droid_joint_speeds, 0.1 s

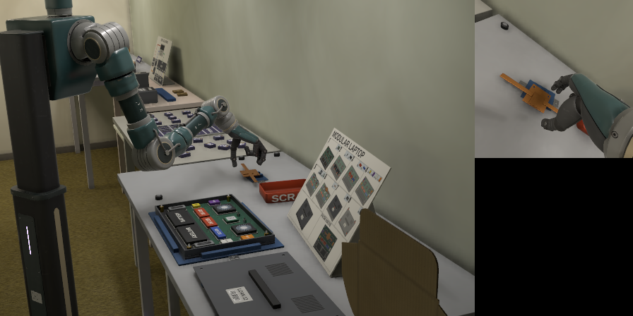R joints 10 12 -1 97 -12 -79 42, 538 -283 64, -1 1 -100, 76 -65 -1, 69, tips 15 5 124, 24 89 125, 7 89 125, -10 40 66, -21 39 59. Torso joints 812. Base. Camera -1215 -1532 704, 77 57 -28, 58 -81 -4

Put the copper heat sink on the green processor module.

[0.00, 0.00, 0.00, -0.03, 0.00, 0.03, 0.00, 0.28, 0.000, 0.000, 0.000, 0.000, 0.000, 0.000, 0.000, 0.000, 0.000, 0.000, 0.000, 0.000, 0.000, 0.000, 0.000, 0.000, 0.000, 0.000, 0.00]
